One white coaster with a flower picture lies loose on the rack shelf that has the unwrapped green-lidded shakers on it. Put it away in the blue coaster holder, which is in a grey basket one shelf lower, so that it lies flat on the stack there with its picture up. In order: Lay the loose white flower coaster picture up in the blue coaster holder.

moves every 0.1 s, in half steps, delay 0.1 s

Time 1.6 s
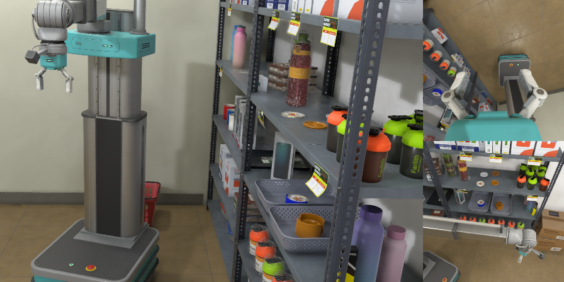C517 R401570568500600500402500521070e398521592

hold
R510500503498498499500
R526500506496492500500
R551498514492486498500
R577498520487478498500
R598498528486472497500
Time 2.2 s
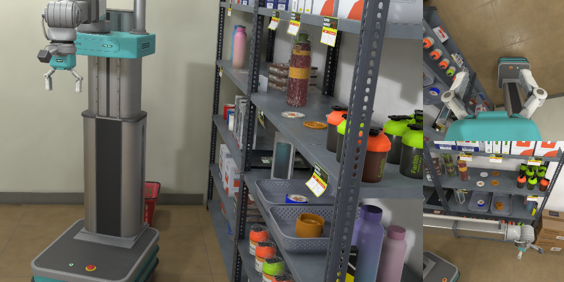C517 R409570569501600495401502514070e403521595

R610496534484470497500
R614496540485470495500
R612496544485468495500
R611494545485468495500
R611494550487468494500
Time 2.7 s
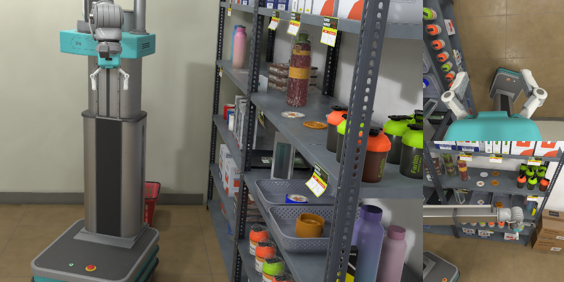C517 R442569581508598481402505482070e430521613

R609496555489468495500
R604496560491468496500
R602496565493468497500
R599496570495470497500
R597496574496470498500
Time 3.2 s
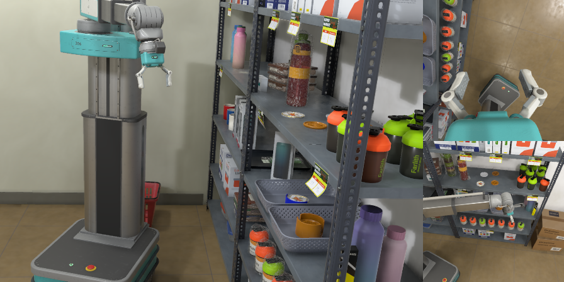C517 R467568596517596477411505455070e447521627

R594496577498468499500
R591498578498466499500
R589498581496468498500
R585498586497468496500
R581498589499468497500
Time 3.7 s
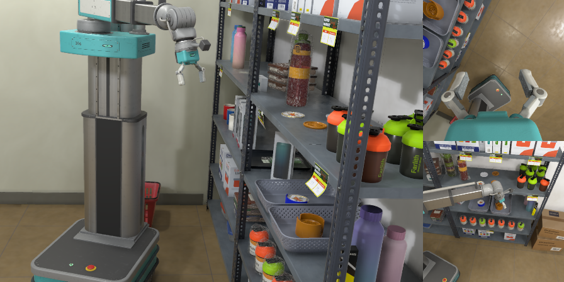C517 R493567617524595480428504431070e466521645

R581498590498466499500
R580498592498466499500
R576498595498466499500
R572498595498466499500
R570498599498466499500
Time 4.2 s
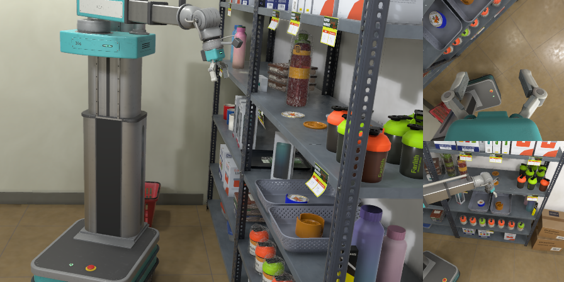C517 R514567642530594487453503412070e481521665

R566498601498466499500
R565498605498466499500
R562498606498466499500
R556500600500468500500
R548500593500470500500
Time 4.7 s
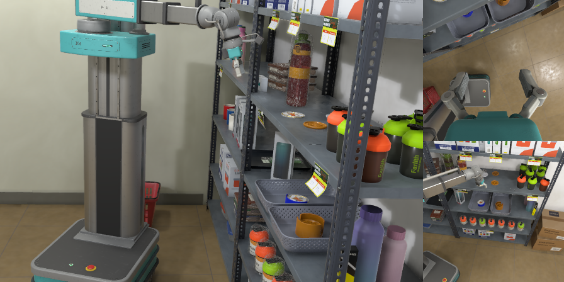C517 R532567670533594495483500401070e495521686

R537498574499476497500
R526498552501482498500
R513500528500490500500
R505500509500496500500
hold
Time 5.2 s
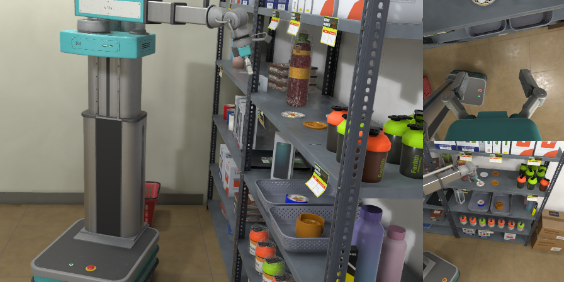C517 R539567685534594500500500400070e502521699

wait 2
R500500500
hold
R500508500e500508500
R500522500e500522500
R500536500e500536500
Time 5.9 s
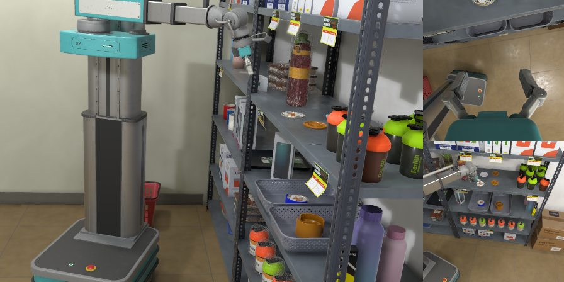C517 R539567685534594500500500400070e502521699

R500548500e503542499
R500556500e505544498
R500556500e504544500
R500556500e503544499
R500556500e501544498
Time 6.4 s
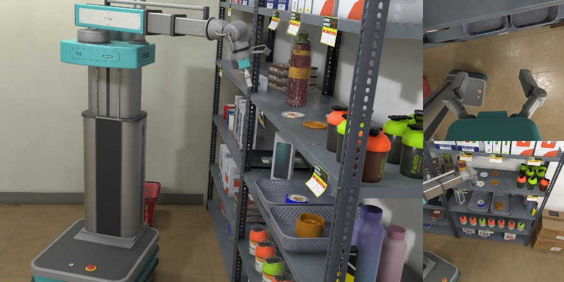C517 R539579685533594500500500400070e503533699

R500556500e501544498
R500554500e500544500
R500554500e500544500
R500554500e500544500
R500550500e498544499
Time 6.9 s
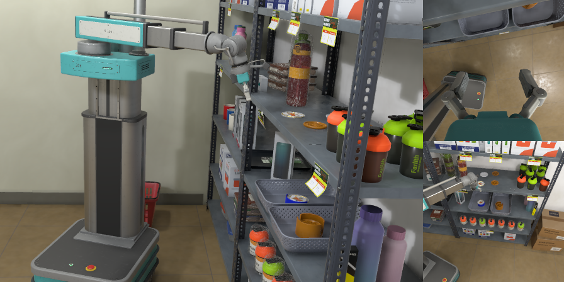C517 R539591685533594500500500400070e503545699

R500540500e496542500
R498524499e496526500
hold
hold
hold
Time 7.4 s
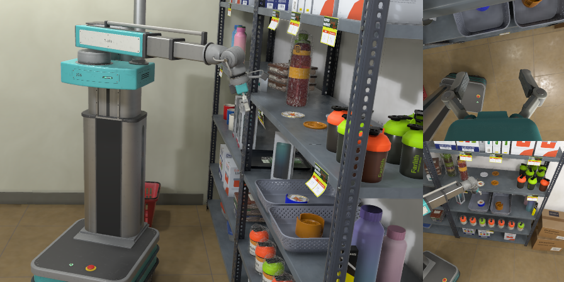C517 R539599685534594500500500400070e502553699

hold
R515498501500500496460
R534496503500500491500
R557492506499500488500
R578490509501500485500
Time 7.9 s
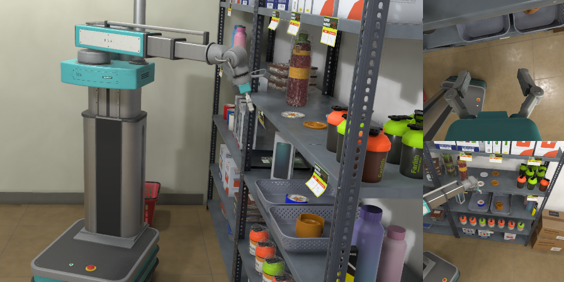C517 R544599685538592500500500400063e504554699

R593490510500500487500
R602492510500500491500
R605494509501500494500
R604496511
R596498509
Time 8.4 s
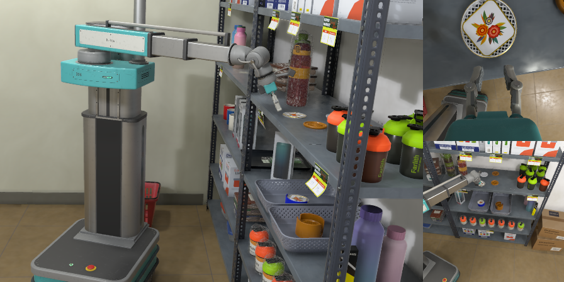C517 R570597688546589500500500400030e524553700

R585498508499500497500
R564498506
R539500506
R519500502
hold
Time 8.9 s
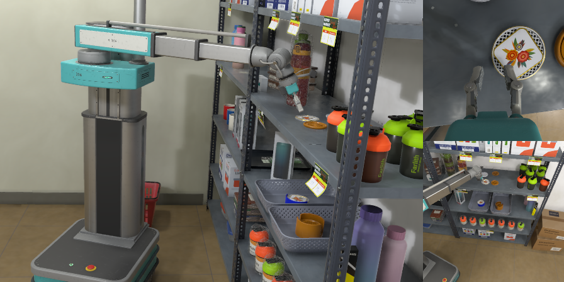C517 R588597690547588500500500400030e543553701

hold
hold
hold
R508500493
R518500486
R527500482
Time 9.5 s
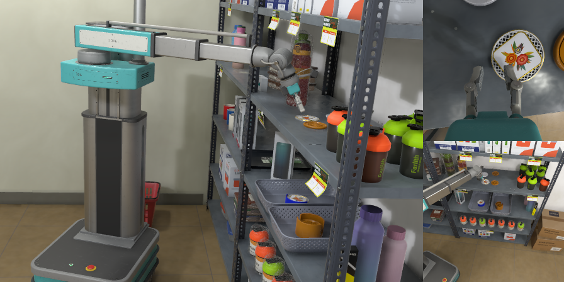C517 R589597689547588500500500400030e544554700

R529500481
R532500480
R532500480501500503500
R532502480
R532502480501502503500
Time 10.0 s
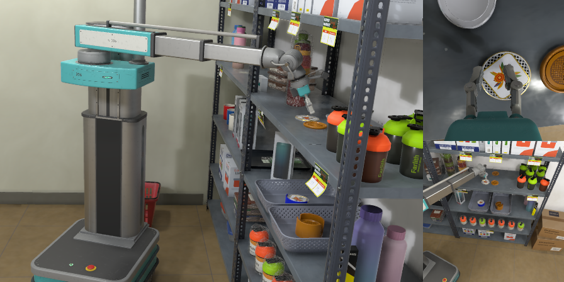C517 R598597683546589500500500400030e552553695

R532504480500502504500
R531504482499500506500
R525506490499500511500
R515508496500500513500
R507508499501500516500
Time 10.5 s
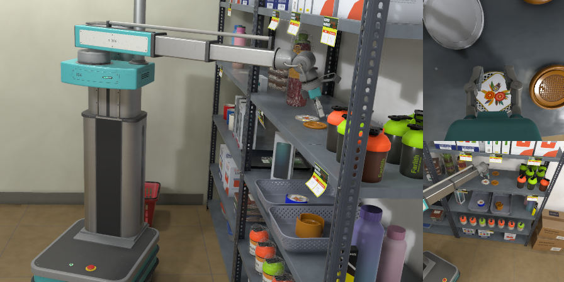C517 R605598679540592500499500400030e563554690

R502508501501500516500
R499508502499500515500
R496508500499500515500
R487506498499500511500
R474504498501500507500
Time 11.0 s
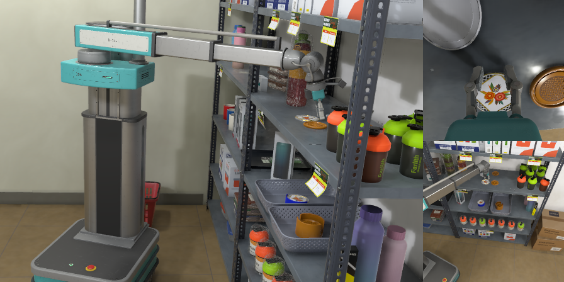C517 R605601679526597500499500400030e570553690

R455500496
R441500493
R430500493
R422500491
R429500490
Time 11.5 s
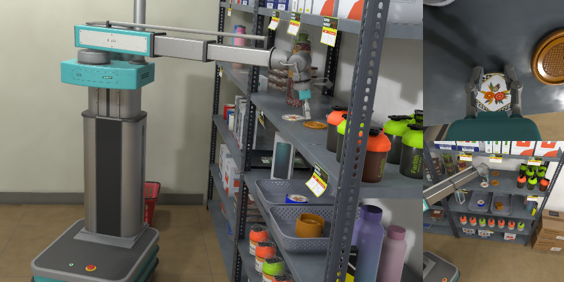C517 R591601678525597500499500400030e559554689

R441498493
R458498495
R470500497
hold
hold
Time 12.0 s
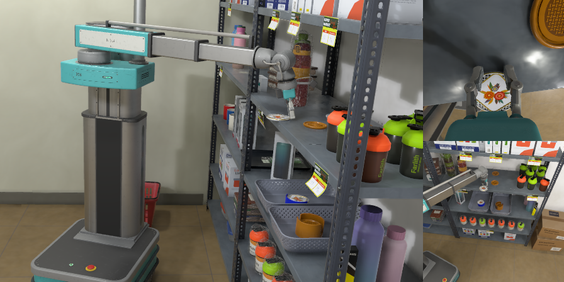C517 R578601676525597500499500400030e545553688

R500500500
hold
R500500500
hold
R500498500500500496500
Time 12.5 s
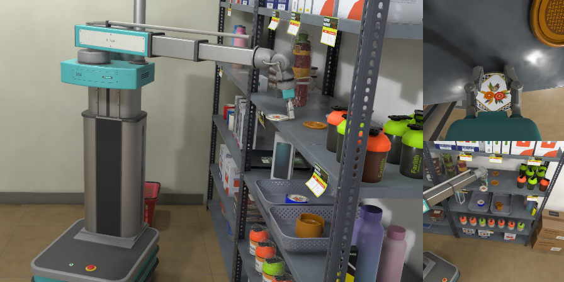C517 R578601676525597500499500400030e545553688

R500494500499500488500
R500490500499500479500
R500484500500500473500
R498478499501500467500
R495470496500500462500
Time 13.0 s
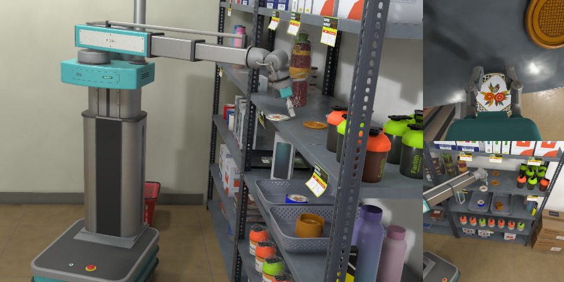C517 R578598676540591500499500400030e539553689

R491462496503504457500
R487452496508510451500
R481444498514514449500
R475440497519516451500
R473438500525518452500
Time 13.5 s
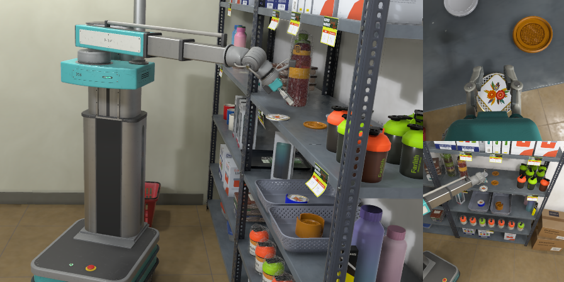C517 R575586675574567501493509401030e520553689

R470438501533518456500
R468440502537518460500
R466444501542516465500
R466448501546514469500
R468452502549512473500
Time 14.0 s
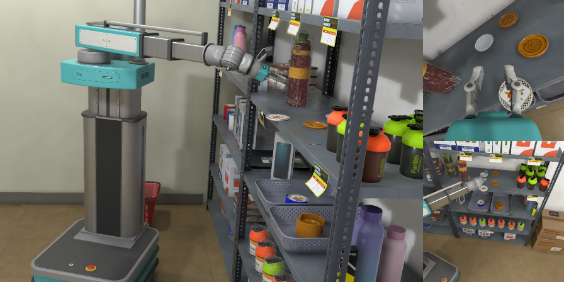C517 R566571675594535503486545412030e502553689

R468456502550510475500
R466458501551506478500
R468462502553504482500
R471468499554504484500
R472472498555502487500
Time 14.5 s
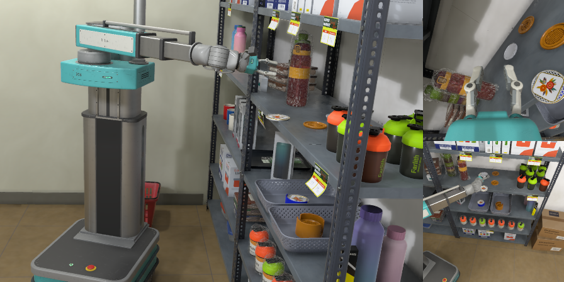C517 R557560676599513507493582444030e491553688

R472474498554500489500
R475478497553500492500
R479484497549498495500
R484488497541498498500
R490492497530498499500
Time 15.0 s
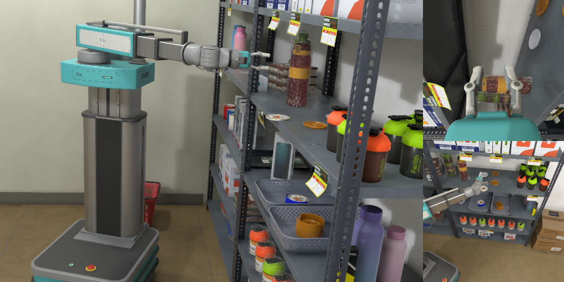C517 R550554675599502511499599489030e484553686

R494494499516498499500
hold
hold
R500500500500500500500
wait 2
R500502500
R500510500e500510500
R500522500e500524500
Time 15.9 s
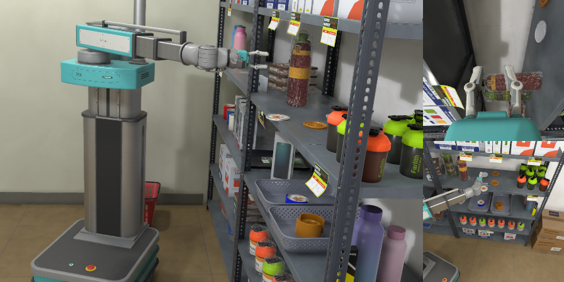C517 R549554675599500512500600500030e483553686

R500534500e500534500
R500542500e500540500
R500550500e500544500
R500558500e500544500
R500556500e500544500
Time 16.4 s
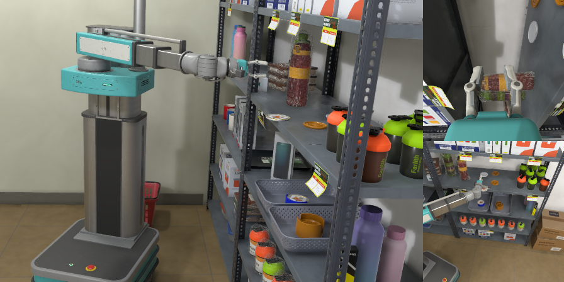C517 R549563675599501512499600500030e483563686

R500550500e500544500
R500552500e500544500
R500550500e500544500
R500548500e499544502
R500548500e499544502
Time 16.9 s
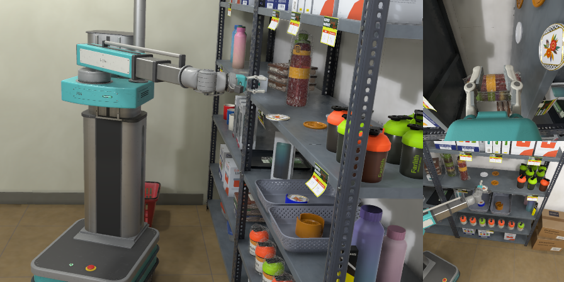C517 R549576675599502512498600500030e483575686

R500552500e499544502
R500550500e499544502
R500550500e499544502
R500550500e499544502
R500550500e499544502
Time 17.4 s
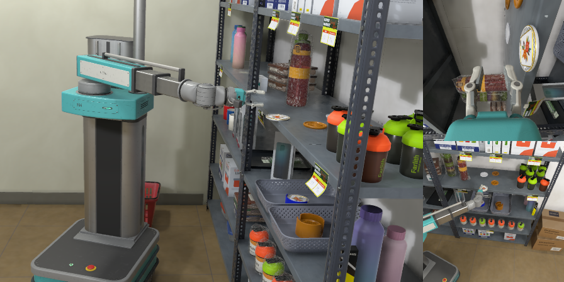C517 R549590675599502512498600500030e483590686

R500550500e499544502
R500550500e499544502
R500544500e499544502
R500534500e499542502
R499524502e499528502
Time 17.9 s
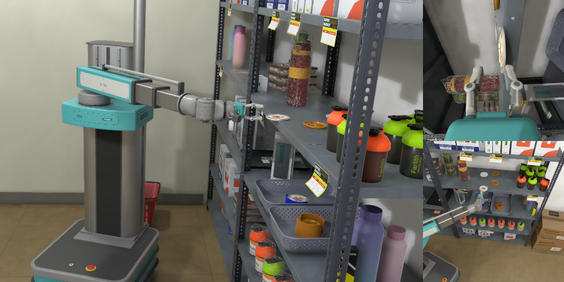C517 R549601675599501512499600500030e483600686

hold
hold
hold
hold
R509500500500500500492
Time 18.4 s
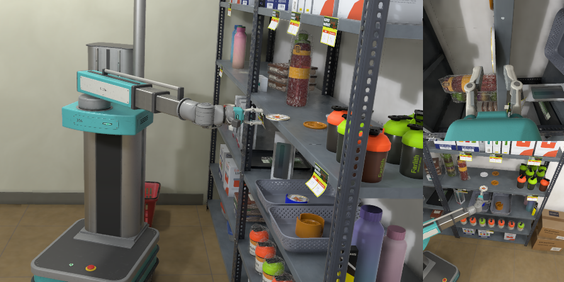C517 R549604675599500512500600500030e483604686

R517500502
R530500503
R536498504
R531498504
R521498502
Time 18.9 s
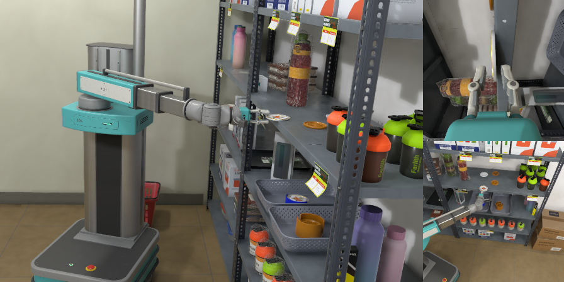C517 R556604675599500512500600500022e488604686

hold
R502500501500500500500
R500500500500500500478
hold
hold
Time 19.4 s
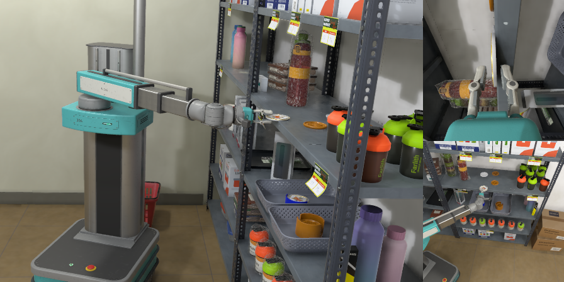C517 R558604676599500511500600500018e491604686

hold
hold
hold
hold
hold
